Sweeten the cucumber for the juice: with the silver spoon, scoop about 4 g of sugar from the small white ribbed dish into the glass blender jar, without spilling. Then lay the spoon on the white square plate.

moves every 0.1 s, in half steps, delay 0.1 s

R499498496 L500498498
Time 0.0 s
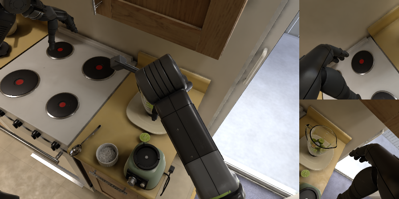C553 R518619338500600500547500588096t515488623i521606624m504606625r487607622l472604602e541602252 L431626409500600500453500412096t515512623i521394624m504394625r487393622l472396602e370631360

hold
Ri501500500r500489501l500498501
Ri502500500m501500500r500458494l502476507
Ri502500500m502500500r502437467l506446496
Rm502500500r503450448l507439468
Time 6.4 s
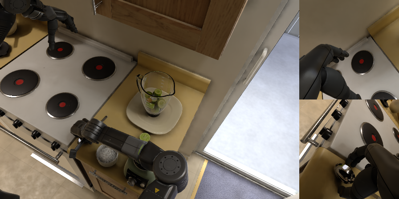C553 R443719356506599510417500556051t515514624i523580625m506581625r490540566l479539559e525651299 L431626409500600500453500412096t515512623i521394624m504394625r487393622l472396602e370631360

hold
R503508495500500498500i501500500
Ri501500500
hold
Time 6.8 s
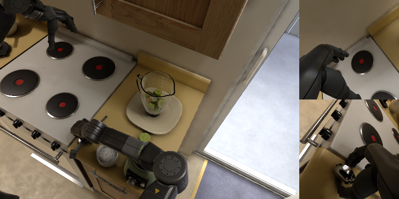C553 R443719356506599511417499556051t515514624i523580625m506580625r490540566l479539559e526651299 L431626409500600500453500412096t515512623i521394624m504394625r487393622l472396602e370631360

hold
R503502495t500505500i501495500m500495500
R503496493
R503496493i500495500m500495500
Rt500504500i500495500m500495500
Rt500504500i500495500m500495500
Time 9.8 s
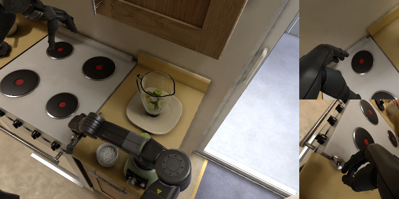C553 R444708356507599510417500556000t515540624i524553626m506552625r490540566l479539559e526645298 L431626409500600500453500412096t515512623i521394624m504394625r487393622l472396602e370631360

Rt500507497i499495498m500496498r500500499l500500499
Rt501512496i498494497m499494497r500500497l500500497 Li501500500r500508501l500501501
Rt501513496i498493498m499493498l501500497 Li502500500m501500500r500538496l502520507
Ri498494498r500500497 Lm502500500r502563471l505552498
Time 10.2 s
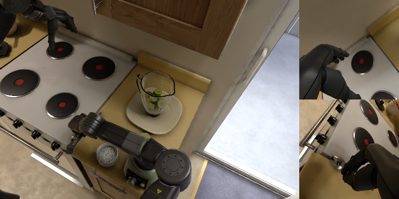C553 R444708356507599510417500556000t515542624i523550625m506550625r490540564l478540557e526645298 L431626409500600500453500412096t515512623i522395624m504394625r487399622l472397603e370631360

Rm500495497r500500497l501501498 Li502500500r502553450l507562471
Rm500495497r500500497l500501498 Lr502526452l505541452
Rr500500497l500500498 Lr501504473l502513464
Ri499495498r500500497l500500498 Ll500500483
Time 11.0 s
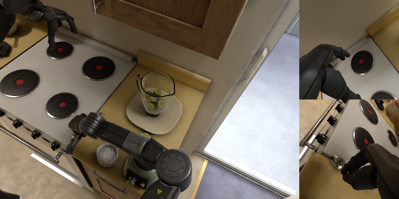C553 R444708356507599510418500557000t515542624i524551626m506550625r491541557l479541552e527645298 L431627409501600500452500412096t515509624i524400625m506397625r490460567l479461561e370631360

R546446475500522500500r500501502 L505536485502524489500t500487500i500511500m500512500l500500499
R559432466500528500500l500499502 L507548482503530485500t500488500i500512500m500512500
R568428462500532500500r500500502 L506554480502534481500t500487500i500513500m500512500
R570430462500532500500t501503499 L506554480502536481500t500487500i500512500m500512500
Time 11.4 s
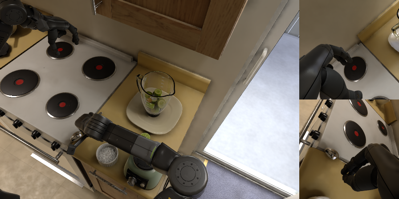C553 R454697351508599509428500569000t515541624i524550626m505550625r490542559l478541554e533638291 L433635407509600501438506422063t515493624i524417625m506413625r490460566l479461560e363640361

R574432461500534500500m501499499l501500501 L508556480502536481500t500489500i500512500m500512500
R578434459500534500500 L509556482502536481500t500490500i500512500m500512500
R579438456500534500500 L509556482501536482500t500491500i500511500m500512500
R581444456498532498500m500498499e535464426 L507556482501534482500t500491500i500506500m500511500
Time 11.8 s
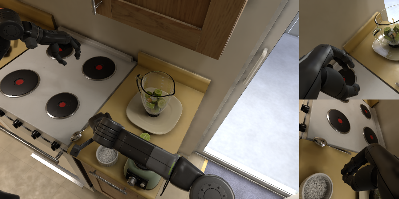C553 R470683343510599507446499584000t515541624i524550626m506550625r490542560l479540555e543629278 L435647403522598499422517440034t515479624i524433626m506428625r490460566l479461560e355652359

R581446456498532498500t501504499 L509558482502534481500t500491500i500504500m500505500
R583448453500534500500 L507558482502536481500t500496500m500504500
R584452451500534500500 L509558482503536483500t500496500
R588456450500534500500 L509556484503536483500t500497499i499502499m500503499r500500499
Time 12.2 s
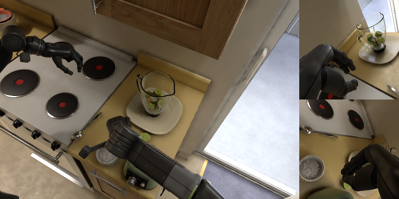C553 R487673334511599505468499595000t515541624i524550626m506550625r490542560l479540555e551624262 L437659400534594493412529462018t515471625i524438626m506437626r490460566l479461560e349663356

R588460450498534498500i499498499e521494419 L509556484502536481500t500498500i499500500m501500500e496542489
R588464450498534498500e517496419 L509558482502536481500i500499500
R588466450498534498500e515504422 L507556482502536481500m500499500
R588468450500534500500e514512424 L509556482503536483500
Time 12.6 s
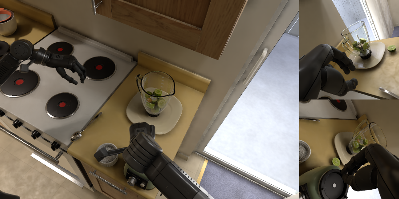C553 R505665325512599501491500600000t515542624i523550626m506550625r490542560l479540555e556623245 L439671397543589486410541485016t515469624i523438625m507438625r490460566l479461559e348672354

R592468450500534500500 L509558484503536483500
R592474450500534500500 L511558484503534483500r500500501
R592476450500536498500 L509558484502536481500
R590478450500536498500 L509558484502536481500
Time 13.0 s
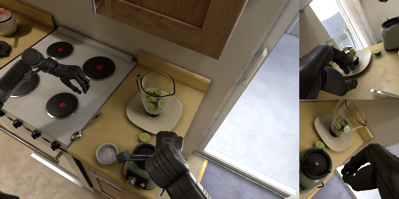C553 R523660315511599498515500599000t515542624i523550625m506550625r490542560l479540555e559627230 L441683393549584476415552508016t515469625i524437625m506437625r490460566l479461559e353681353

R587480453500534498500 L509558484503536483500
R574486461498528500500 L509558484503536483500
R554488471498522500500e497506474 L510556486503536483500
R530492484500512498500 L510558486503536483500
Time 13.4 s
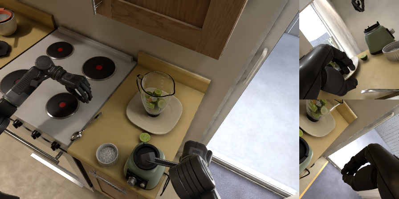C553 R540656307511599496537500593000t515542624i523550626m506550625r490542560l479540555e559632219 L443695390552578465427562530016t515469625i524437625m506437625r490460566l479461559e362688354

R511496492500506498500 L510558486503536483500
L508556486503534483500
L508554486503534483500
L508546488504528487500
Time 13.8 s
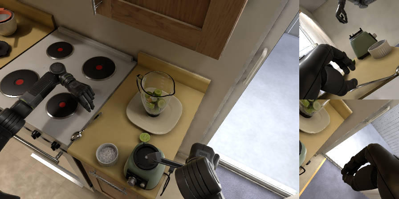C553 R543656305511599495541500591000t515542624i523550626m506550625r490542560l479540555e559632217 L445707387551572453445569547016t515469625i524437625m506437625r490460566l479461559e375690355

L506532491502520491500
L501516494501512496500
L499504496
hold
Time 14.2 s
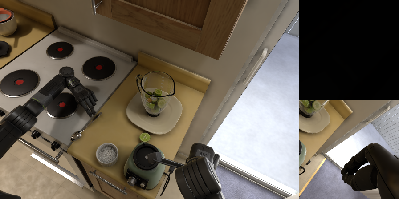C553 R543656305511599495541500591000t515542624i523550626m506550625r490542560l479540555e559632217 L446713385549570447456572554016t515469625i524437625m506437625r490460566l479461559e387687357

hold
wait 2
R496498501
L498496498
hold
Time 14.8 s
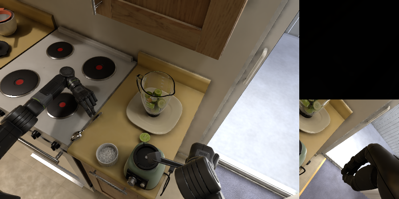C553 R543656305511599495541500591000t515542624i523550626m506550625r490542560l479540555e559632217 L446713385549570448456571554016t515469625i524437625m506437625r490460566l479461559e387687357

hold
hold
L501502496505500503500
L507506493508500511500
L514512489511500516500
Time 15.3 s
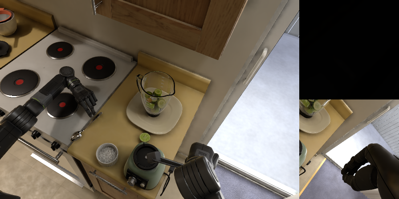C553 R543656305511599495541500591000t515542624i523550626m506550625r490542560l479540555e559632217 L447713385548571448455571555016t515469625i524437625m506437625r490460566l479461559e387687357

L516514489514498520500
L515512491511498514500
L513506491507500507500
L509504492503500504500
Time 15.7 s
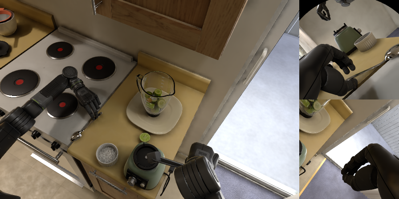C553 R543656305511599495541500591000t515542624i523550626m506550625r490542560l479540555e559632217 L449716384539580455447560560016t515469625i524437625m506437625r490460566l479461559e385689356

L505502493
hold
hold
hold
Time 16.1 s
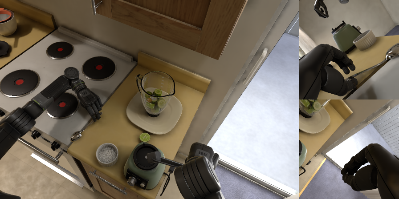C553 R543656305511599495541500591000t515542624i523550626m506550625r490542560l479540555e559632217 L451717383538581456446558560016t515468624i524437625m506437625r490460566l479461559e385689356

L498500498t500495500i500505500m500504500
L498502498
Lt500495500i500505500m500505500
Lt500495500i500505500m500505500
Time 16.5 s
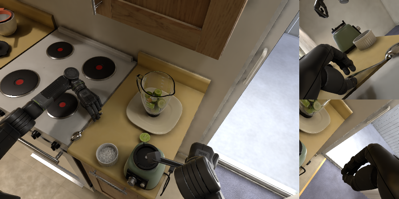C553 R543656305511599495541500591000t515542624i523550626m506550625r490542560l479540555e559632217 L451717383538581456446558560009t515465625i524441625m506440625r490460566l479461559e385689356

Lt500495500i500505500m500505500
L500496498t500500499i500506500m501500500
L500494498t500497498i500501499m500501499r500500499e496494503
L500494498t501492497i499502498m500503498r500500498l500500499
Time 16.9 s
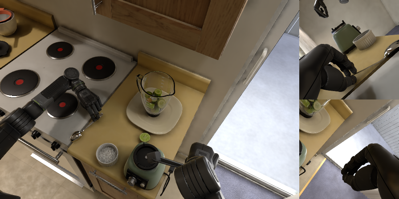C553 R543656305511599495541500591000t515542624i523550626m506550625r490542560l479540555e559632217 L451717383538581455446559560002t515462625i524446626m506444626r490460566l479461559e385689356

Lt501491498i499502499m499504499r500500497l500500497
Lt500492498i499503499m500504499r500500497l501500497
Lt499504501i500500501m500500501r500500502l500500501
Lt500503501m500498501
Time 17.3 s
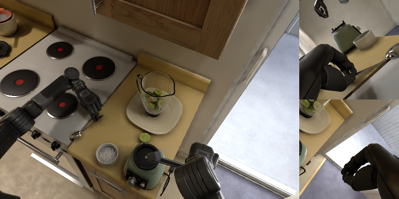C553 R543656305511599495541500591000t515542624i523550626m506550625r490542560l479540555e559632217 L451717382538581455446559560000t515456623i523447625m506447624r490460564l479461557e384689356

Lt500499500i500502500m500501500r500500501l500500502
Lt501493498i499504498m500503498r500500497l501499498
Lt501491497i499505498m500504498
Lr500500497l501500497
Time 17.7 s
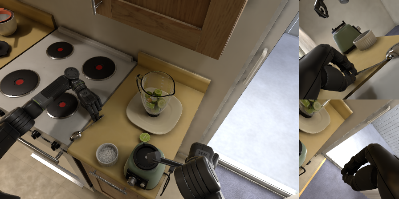C553 R543656305511599495541500591000t515542624i523550626m506550625r490542560l479540555e559632217 L451717383538581455446559560000t515457623i524448625m506447625r490460565l479461558e384689356

Lr500500497l500500498
Lt501495498i499503498m500502499r500500498
Lt500502500i500497500m500497500r500500501l500500501
Lt500510501i501491501m500492501l500501503
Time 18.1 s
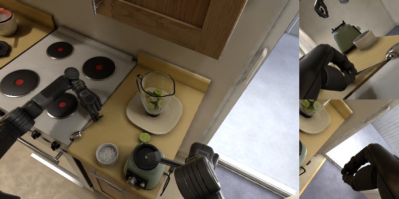C553 R543656305511599495541500591000t515542624i523550626m506550625r490542560l479540555e559632217 L451717383538581455446559560000t515456623i524448625m506448624r490460561l479460555e384689356

Lt500512501i501490500m500491501r500500502
Lt500510501i500493500m500493501r500500502l500501502
Lr500500502l500500502
Lr500500502
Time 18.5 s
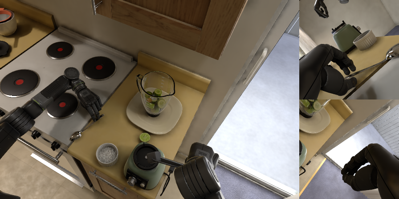C553 R543656305511599495541500591000t515542624i523550626m506550625r490542560l479540555e559632217 L451717383538581455446559560013t515467624i524439625m506439625r490460563l478461558e384689356

hold
Lr500499501
hold
L502498498502500498500
L506498497506500497500
L507498495509500494500
